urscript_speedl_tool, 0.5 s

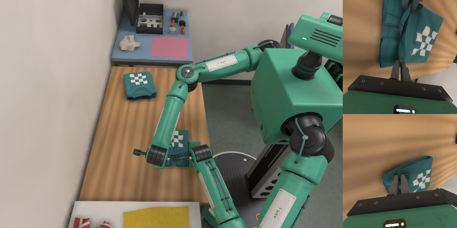R -2 956 553, 6 86 51, -4 -51 86, 6. L 137 957 566, -10 85 52, -4 -52 85, 6. Base. Camera 999, 4 76 65, 100 -5 0

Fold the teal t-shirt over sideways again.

speedl(in_tool([0.002, 0.000, 0.004, 0.00, 0.00, 0.00]), a=5) # right
rq_move(238) # right
speedl(in_tool([-0.001, 0.003, 0.002, 0.00, 0.01, 0.00]), a=5) # left
rq_move(238) # left
set_base([0.000, 0.000, 0.000])
